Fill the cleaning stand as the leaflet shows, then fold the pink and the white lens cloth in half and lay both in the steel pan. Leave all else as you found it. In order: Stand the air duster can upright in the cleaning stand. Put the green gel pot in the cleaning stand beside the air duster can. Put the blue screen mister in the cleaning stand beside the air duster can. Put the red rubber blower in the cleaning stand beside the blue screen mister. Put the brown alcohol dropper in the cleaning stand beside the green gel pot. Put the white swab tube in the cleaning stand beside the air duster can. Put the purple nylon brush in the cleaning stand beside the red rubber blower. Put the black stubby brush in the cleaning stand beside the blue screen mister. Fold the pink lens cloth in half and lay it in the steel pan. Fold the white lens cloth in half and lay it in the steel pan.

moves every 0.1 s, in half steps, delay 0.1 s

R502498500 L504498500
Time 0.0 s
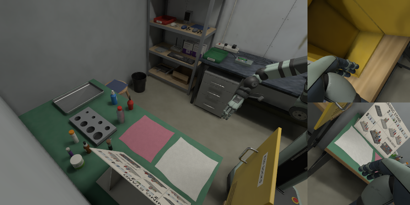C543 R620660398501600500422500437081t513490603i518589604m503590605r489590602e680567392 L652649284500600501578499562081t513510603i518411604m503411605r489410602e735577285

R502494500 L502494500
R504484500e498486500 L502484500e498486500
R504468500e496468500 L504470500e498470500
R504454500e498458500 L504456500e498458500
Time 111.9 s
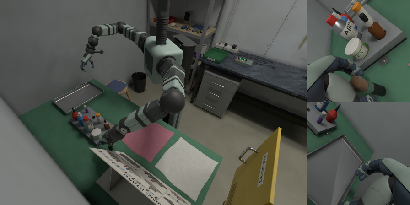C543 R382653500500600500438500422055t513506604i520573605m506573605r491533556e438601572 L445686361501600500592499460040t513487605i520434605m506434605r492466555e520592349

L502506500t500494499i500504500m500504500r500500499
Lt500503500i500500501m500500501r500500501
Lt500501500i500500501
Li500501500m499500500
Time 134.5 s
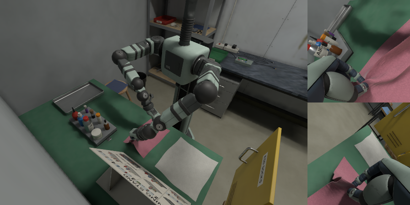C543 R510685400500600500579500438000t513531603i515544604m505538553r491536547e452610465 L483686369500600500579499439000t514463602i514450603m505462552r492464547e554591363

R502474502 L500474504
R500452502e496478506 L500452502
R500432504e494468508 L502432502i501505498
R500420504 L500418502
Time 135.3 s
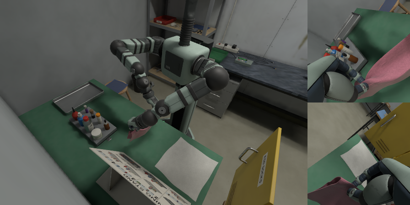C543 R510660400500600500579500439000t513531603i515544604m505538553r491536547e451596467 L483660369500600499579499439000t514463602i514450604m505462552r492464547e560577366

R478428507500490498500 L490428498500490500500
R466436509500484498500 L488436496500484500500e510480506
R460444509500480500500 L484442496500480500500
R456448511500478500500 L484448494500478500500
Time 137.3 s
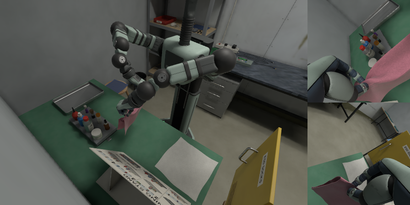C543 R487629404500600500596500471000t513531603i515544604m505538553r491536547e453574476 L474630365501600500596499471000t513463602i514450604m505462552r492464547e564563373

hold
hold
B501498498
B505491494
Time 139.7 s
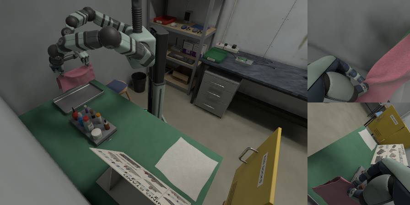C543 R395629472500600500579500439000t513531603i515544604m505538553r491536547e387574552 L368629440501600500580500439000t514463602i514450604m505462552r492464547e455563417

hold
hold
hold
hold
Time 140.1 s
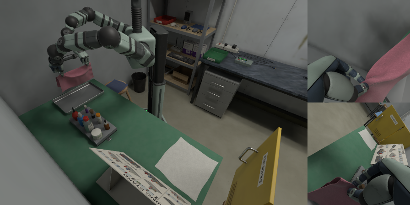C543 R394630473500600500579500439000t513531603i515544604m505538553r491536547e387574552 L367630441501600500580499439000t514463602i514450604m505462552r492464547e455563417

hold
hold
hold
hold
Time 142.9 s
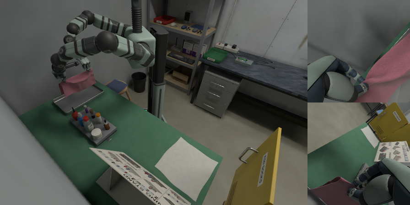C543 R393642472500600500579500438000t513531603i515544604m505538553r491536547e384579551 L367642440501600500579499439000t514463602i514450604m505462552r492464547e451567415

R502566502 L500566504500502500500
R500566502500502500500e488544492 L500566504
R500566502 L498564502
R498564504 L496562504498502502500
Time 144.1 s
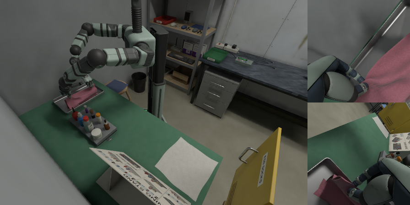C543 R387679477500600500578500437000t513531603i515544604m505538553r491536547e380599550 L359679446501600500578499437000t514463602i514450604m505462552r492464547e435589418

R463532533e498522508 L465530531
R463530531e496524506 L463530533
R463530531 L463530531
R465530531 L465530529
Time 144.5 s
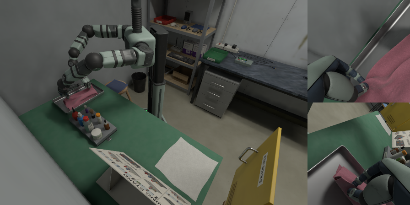C543 R379686484500600499578500437000t513531603i515544604m505538553r491536547e379603553 L351687453501600500578499437000t514463602i514450604m505462552r492464547e428597425

R467528529 L467528527
R471526525 L471524525
R477524521 L477522521
R484520516 L486518516m500500501
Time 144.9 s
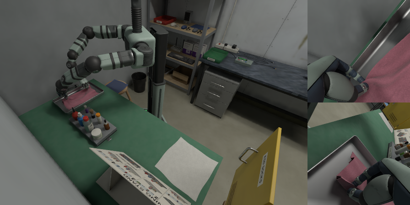C543 R371693490500600499578500437000t513531603i515544604m505538553r491536547e379606553 L344693458501600500578499437000t514463602i514450604m505462552r492464547e423606434

Rt501503499i500498499m500500502r500500502 L494510508t499500500i500502500m500501502r500501502
R500502502t500495501i499508501m500499506r500498505 Lt499510502i499496501m500501503r500501504
Rt500489501i498514501m500499505r500499506 Lt499516502i499492501m500501508r500503506
R504498500t499489501i498514501m500499506 Lt499515502i499492501m500500505r500502506
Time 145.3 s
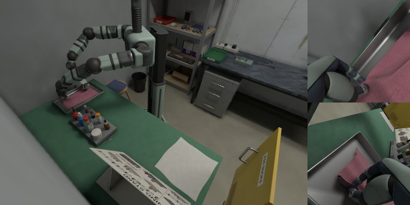C543 R369695491500600499578500437000t513529604i514548604m505537557r491535550e379608553 L342695460501600500578499437000t513468603i513448604m505463555r492465550e422611438

Ri499508501m500500504r500499504 Lt500509501m500500503r500500505
Rt500497500m500499503 Lm500500502
Rm500500502 Lm500500502
R502496500 L504496500m500500502
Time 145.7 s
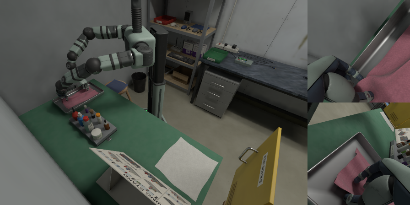C543 R369695491500600499578500437014t513520604i513559606m505536562r491533555e379608553 L342695460501600500578499437014t513480605i512442605m505464560r492466556e422611438

R504482500 L504482500m500500502
R508462500 L506464498
R518436495 L520442493
R530418491500498500500t500498500i500501500 L536426485500498500500t500501500i500498500e523434457
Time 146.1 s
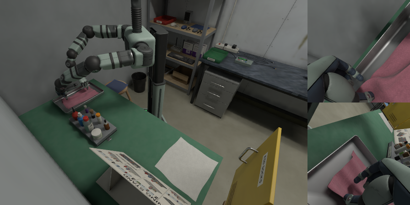C543 R370689491500600499578500437015t513520604i513559606m505536562r491533555e379605554 L343690459501600500578499437015t513480605i512441605m505464562r492466556e422607436

R544410487502488500500t500495500i500505500 L551420477500492500500t500505500i500495500e538428445
R553408481502478500500t500492500i500508499 L559422474500484500500t500508500i500492500e548426445
R557408478500476500500t500490500i500510499 L565426470500482500500t500511500i500490500e553426451
R559412480500478498500t500489500i500511500 L567428470502482500500t500511500i500489500
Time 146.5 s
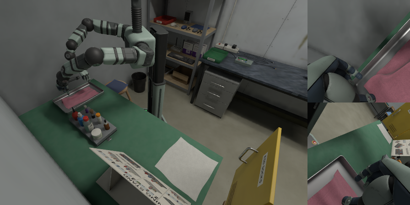C543 R379670487499600500584500446024t513514604i513565605m505536563r491533555e380593556 L353673454500600500583500444024t512486605i512435605m505464562r492466556e430590425

R559416482500480498500t500488500i500511500e514458482 L567430470502484500500t500512500i500489500
R552424483500482500500t500488500i500511500e514464482 L567432470500484500500t500512500i500489500
R542440487500486500500t500488500i500511500 L565434472500486500500t500512500i500489500
R528458493500492500500t500489499i500510499 L561440474500486498500t500511499i500490499
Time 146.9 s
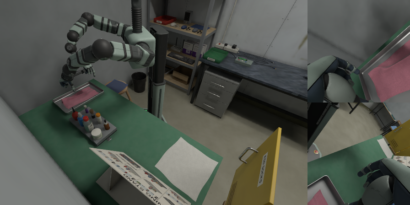C543 R391653483500600500591500459046t512500605i513580605m505536563r491533555e383583553 L367658447499600500589501455046t512501605i512420605m505464562r492466556e445576415

R514480498500496500500t500492499i500507499 L547454481500490498500t500508498i500493498
R504494500 L530468489500494500500
L514484496
hold
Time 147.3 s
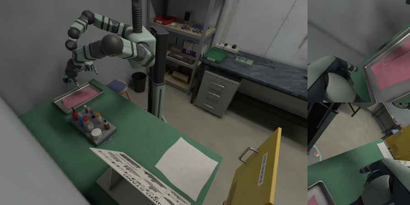C543 R394649482499600500592500461060t512490603i513588604m505536563r491533555e384579552 L376649443499600500592501461059t512510603i512414605m505464562r492466556e457569410

hold
hold
hold
hold
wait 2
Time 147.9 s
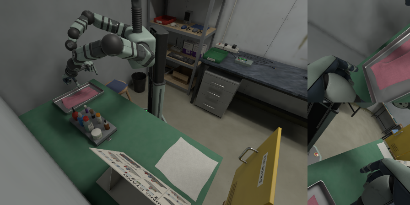C543 R393649482500600500592500461060t512490603i513589604m505536563r491533555e384580552 L376649443500600500592500461059t512511603i512415605m505464562r492466556e458568410

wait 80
B500500501
B501502505
B502506513
L502500498 B504510522
B505514530
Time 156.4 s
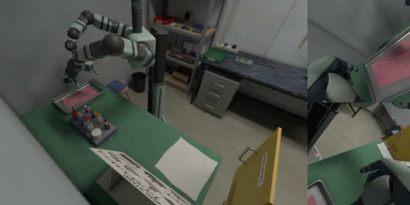C543 R394649480500600499593500463060t512490603i513589604m505536563r491533555e383580549 L377649440500600500593500462059t512511603i512415605m505464562r492466556e460568408

R504500496 B507517538
B508521545
B509523551
B509526558
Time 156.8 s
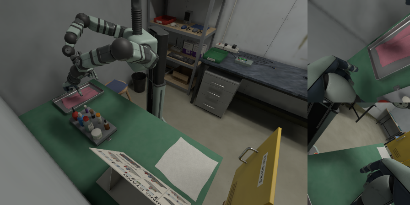C543 R399649461500600500596500473060t512490603i513589604m505536563r491533555e381580530 L387649420500600500596500473059t512511603i512415605m505464562r492466556e473568398

B510529564
B511532569
B511533572
B511535576
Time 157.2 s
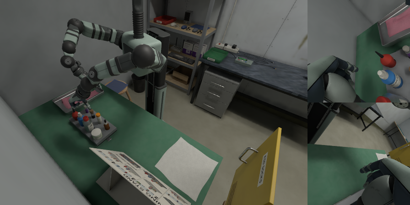C543 R413649433500600500600500492060t512490603i513589604m505536563r491533555e382580496 L409649390500600500600500492059t512511603i512415605m505464562r492466556e497568384

B512536580
B512537581
B512537582
B512537582
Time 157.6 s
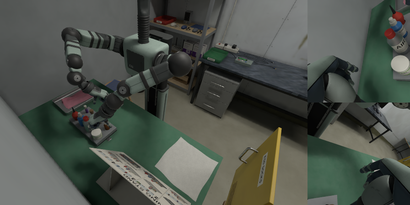C543 R438649401500600500599500516060t512490603i513589604m505536563r491533555e393580455 L444649358500600500599500516059t512511603i512415605m505464562r492466556e531568374

B513537581
B512536579
B512535577
B511534574
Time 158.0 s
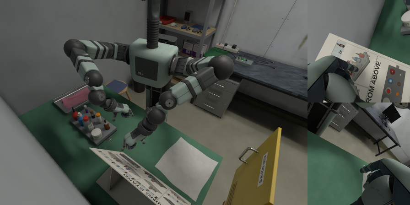C543 R471649375500600500592500540060t512490603i513589604m505536563r491533555e413580417 L487649335500600500592500540059t512511603i512415605m505464562r492466556e567568372

B511532570
B510530566
B510527560
B509524553
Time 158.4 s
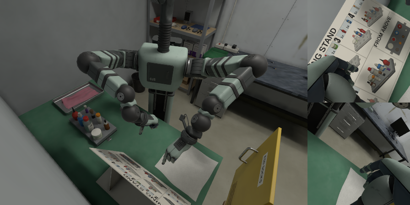C543 R504649360500600500581500559060t512490603i513589604m505536563r491533555e439580388 L529649325499600500581500559059t512511603i512415605m505464562r492466556e599568378

B508521547
B506518539
B505514532
B504511524
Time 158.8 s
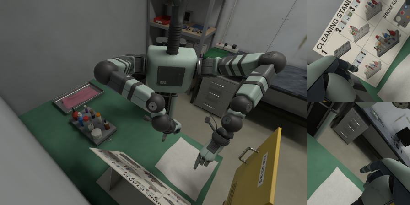C543 R528649354500600500571500570060t512490603i513589604m505536563r491533555e459580373 L558649323499600500572500570059t512511603i512415605m505464562r492466556e619568386

B503507516
B502503507
hold
hold
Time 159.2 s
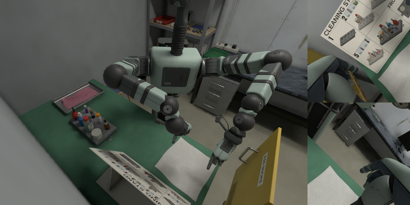C543 R537649353500600500568500574060t512490603i513589604m505536563r491533555e467580368 L568649323499600500568501573059t512511603i512415605m505464562r492466556e626568389

hold
hold
hold
hold
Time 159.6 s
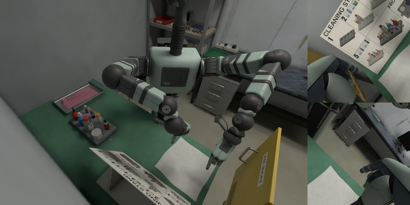C543 R536649353500600500568500574060t512490603i513589604m505536563r491533555e467580368 L567649323500600500568500573059t512511603i512415605m505464562r492466556e626568389

hold
hold
hold
hold
hold
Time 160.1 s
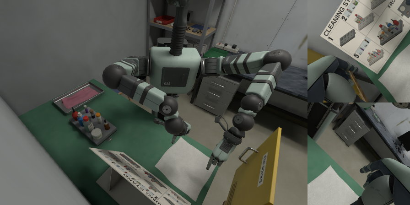C543 R536649353500600500568500574060t512490603i513589604m505536563r491533555e467580368 L568649323500600500568500573059t512511603i512415605m505464562r492466556e626568389

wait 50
R498512504 L500512504
R498530504 L500530504
R498552504 L498552504
R500570504 L498570504
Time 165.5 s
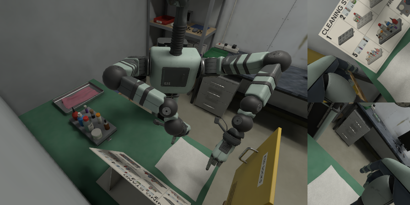C543 R536652353500600500568500574060t512490603i513589604m505536563r491533555e467581367 L568653323500600500568500573059t512511603i512415605m505464562r492466556e626570388

R500584506 L500582504
R498590506 L500590506
R498592506e514560486 L500592508
R498590508e514562488 L500590508
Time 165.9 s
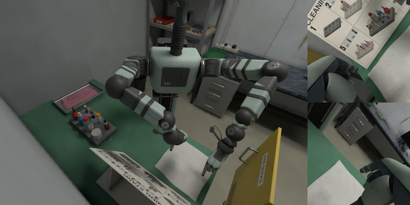C543 R536670354500600500568500574060t512490603i513589604m505536563r491533555e469590364 L568670324499600500568500573059t512511603i512415605m505464562r492466556e625579382

R498584508 L500584506
R498576506 L500576506500498498500
R498558504500500500500 L500556506
R498536504 L498536504
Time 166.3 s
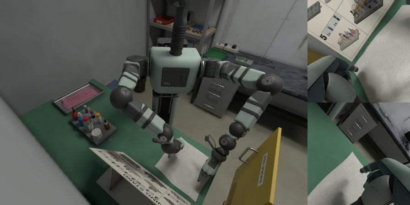C543 R536688355500600500568500574060t512490603i513589604m505536563r491533555e472602362 L568689325500600500567500574059t512511603i512415605m505464562r492466556e623590376

R500516504 L498518504
hold
R498500502
hold
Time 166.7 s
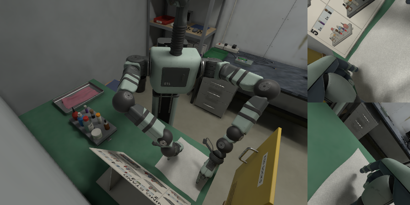C543 R536694355500600500568500574060t512490603i513589604m505536563r491533555e473605362 L568694325500600500567500574059t512511603i512415605m505464562r492466556e622594375

hold
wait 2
R498496500
hold
hold
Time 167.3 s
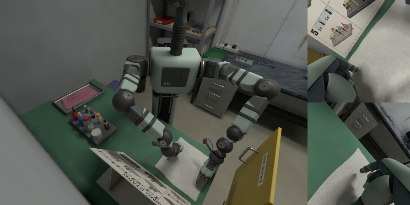C543 R536693354500600500568500574060t512490603i513589604m505536563r491533555e473605362 L568694325500600500567500574059t512511603i512415605m505464562r492466556e622594375

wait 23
R500504504500498500500 L500502500
R500508506 L500506500498502500500
R500514504 L498512502
R500516502 L498516502
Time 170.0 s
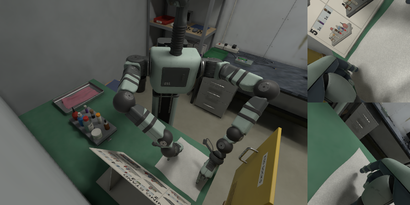C543 R536695355500600500567500574060t512490603i513589604m505536563r491533555e474606362 L568695325500600500568500574059t512511603i512415605m505464562r492466556e622595375

R498514502 L498514502
R498508502 L500508502
R498504502 L500504502
R498504502 L500506502i500495498
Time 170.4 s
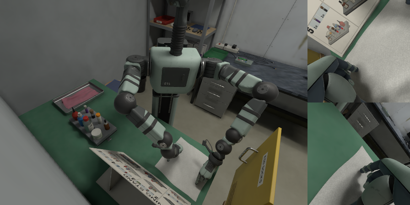C543 R536698355500600500567500574060t512490603i513589604m505536563r491533555e474607362 L568698325500600499568500573059t512511603i512415605m505464562r492466556e621597374

R498506502 Li501495498
R498508502t501505501i500494501 Lt500494502i500499500
Rt501508501i500491501 Lt500491501i500504500
R498506502t500509501i500490501 Li500505500
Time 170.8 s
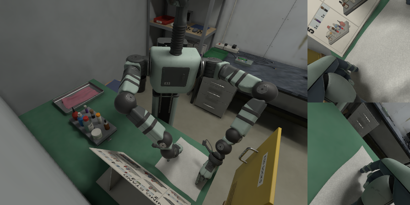C543 R536698355501600500567500574060t512490603i513589604m505536563r491533555e475608362 L568698325500600499568501574058t512509604i512414605m505464562r492466556e621597374

Rt500506502i500489502 L500506502i500506501
Rt500510502i500489502m500500499 Lt501491501i500508501
Rt501518502i501483502m500500498r500501498 Lt500497501i500509501
R498504502t500525502i501477502m500500497r500500497 Li500508501
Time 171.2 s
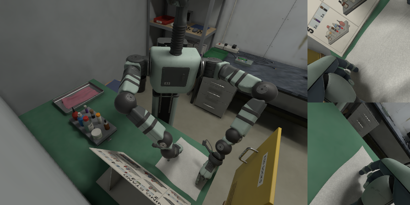C543 R536698355500600500567500574054t512493604i512583604m505536562r491533555e475608362 L568698325500600499568501574052t512505604i512417605m505464562r492466556e621597374

Rt501522501m500500497 Li500508501
R496508502t500518500i501482500m500500497r500500498
R496508502t501513499i501486499m500500497r500500498 Li501507501
R496506502t501513499i501486499r500500498
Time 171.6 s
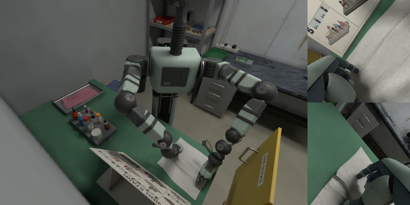C543 R537697355501600500567500574033t512507605i512571606m505536558r491534552e475607362 L567698325500600499568501573053t512507604i512419605m505464562r492466556e621597374

R496506502t502514498i502485498m500500497r500500498 Lt501495501i501505501
Rt502518496i502482496r500501498 Lt501488502i501512501m500500499r500500498
Rt501518496i502481495m500500498r500501498 Lt501481502i501519501m500500497
R496504502t501514497i501485496m500501498r500501498 Lt501479502i501521501r500500497
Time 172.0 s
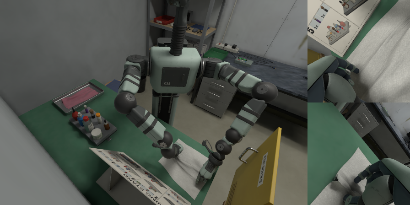C543 R537697355500600500567500574011t513522603i514555604m505536555r491534549e475607362 L568698325500600499568501574050t512505604i513421605m505464561r492466555e621597374

Rt501510498i501491498 Lt501480501i501519500m500500497
Rt501508498i501494499r500501499 L502510506502500500500i501515499m500500497r500500498
R500504502t501508498i501494499m500501499r500501499 L502508506t500484499i501513498r500500498
Rt501509498i501493499r500501499 Lt501480498i502514497m500500497r500500498
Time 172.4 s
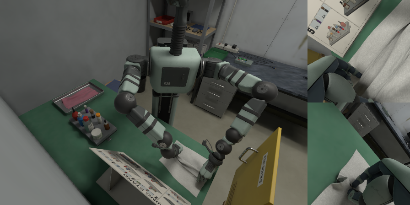C543 R536698355500600500567500574000t513530602i514546602m505537553r491535547e475608362 L568697325500600499568501574034t512496606i513436606m505464557r492466552e621597374

Ri501493498 L500506502t501480497i501512497r500500498
R498506502t501511497i501492497 L498504500t502480497i501508498m500500498r500500498
Rt501512497i501491497 L496502498t502480496i501508498m500500498r500500498
Rt501512496 Lt501481496i500508498m500499498r500499498
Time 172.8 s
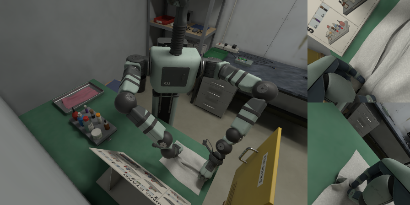C543 R536698355500600500567500574000t513530603i514544603m505538552r491536547e475608362 L568698325500600500568500574012t513482604i514450603m505464555r492466549e621597374

Rt501512496 L498502500t500488497i500508498
R500504502t501513496i502490496 Lt500492498i500506499m500499499r500499499
L500502502t501494499i501505499r500499499
R498504502 L500504502t501493498i501506498
Rt501513495i501489495 Lt500492498i501507498
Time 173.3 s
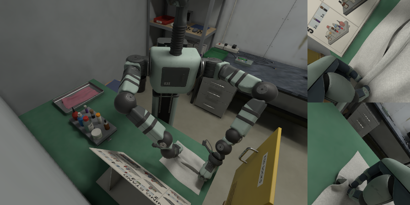C543 R536697355500600500567500574000t513531603i515544603m505538552r491536547e475607362 L568698325500600499568501574000t514469602i515457602m505462553r492464547e621597374

Rt501513495 Li501508498
Lt500491497
Lt501490497i502509497
R500504502i502490496
Rt501511496 Lt500490497i501507497
R500502502t501510497i501492497 L502504504t500491497i500507497
R500498502 L502500504t500491498i500506498
R500496502 L502498504t500492498
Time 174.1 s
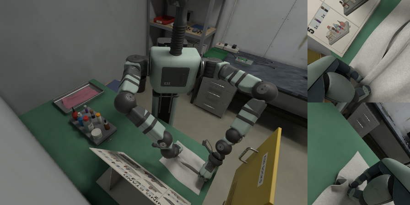C543 R536697355500600500567500574000t513531603i514544603m505538552r491536547e475607362 L567698325499600499568501574000t514469603i515458603m505462553r492464547e621597374

R500486502t501509497 L500486502
R500472500i501493497 L500474502
R500462500 L496462504
R500458502 L496458506
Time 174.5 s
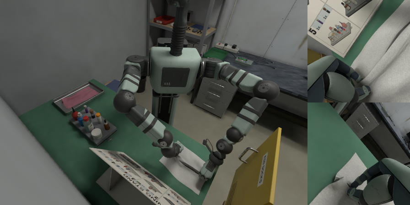C543 R536694355500600500567500574000t513532603i514544604m505538552r491536547e474605362 L568695325500600500568500574000t513469603i514457604m505462553r492464547e622595375

R500460500t501508497i501493498 L496460504
R500466500 L498466504
R500478500 L498478502
Rt501509497i501493497 L498490502
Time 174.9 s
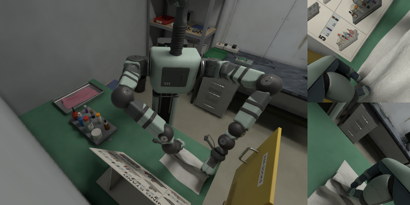C543 R537686354500600500567500574000t513532603i514544604m505538552r491536547e472600362 L567687326500600500568500574000t513469603i514457604m505462553r492464547e623588377

hold
hold
hold
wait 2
R500480504 L498480502
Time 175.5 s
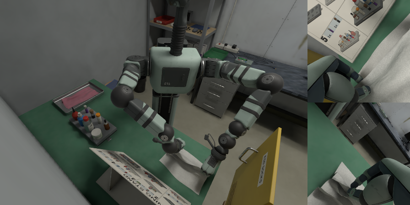C543 R537685354500600500567500574000t513532604i514544604m505538552r491536547e472599362 L567686326500600500568500573000t513469603i514457604m505462553r492464547e623588377

R500458502 L498460502
R498436502 L500436502
R498422504e486462508 L498420504
R498414504 L498412502e509454528
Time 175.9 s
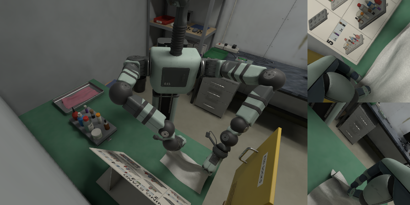C543 R537677354500600500567500574000t513532604i514544604m505538552r491536547e471594363 L567678325500600500568501573000t513469603i514457604m505462553r492464547e623582380

R498412502 L498412502
R498412500 L500414504500498500500
R498412500500498500500 L500412504
R498414502500496500500 L500412504500496500500
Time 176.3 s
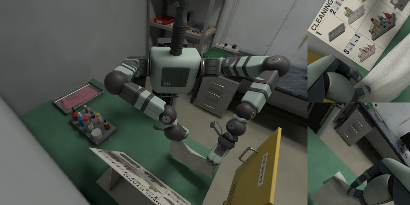C543 R537658354500600500567500574000t513532604i514544604m505538552r491536547e467584366 L567659326500600499567501574000t513469603i514457604m505462553r492464547e625572387

R498414502 L500412504
R498414502500498500500 L502414504500496500500
R496416500500496500500 L500416502
R498432500 L500432504500498500500
